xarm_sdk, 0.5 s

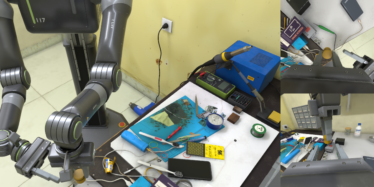R 636 71 156, 35 92 -17, 93 -36 0, 56. L 659 128 175, 0 0 -100, 2 -100 0, 32. Camera 1022 301 836, -72 1 -69, 1 100 0
right.set_servo_cartesian([636.4, 71.4, 156.4, 179.9, -80.2, 69.2])
right.set_gripper_position(430)
left.set_servo_cartesian([659.0, 128.3, 175.4, 179.9, -0.1, 1.3])
left.set_gripper_position(244)

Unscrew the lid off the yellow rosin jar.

right.set_servo_cartesian([655.7, 119.5, 147.8, 179.8, -80.2, 69.3])
left.set_servo_cartesian([659.2, 128.6, 175.4, 179.9, -0.1, 1.3])
left.set_gripper_position(0)
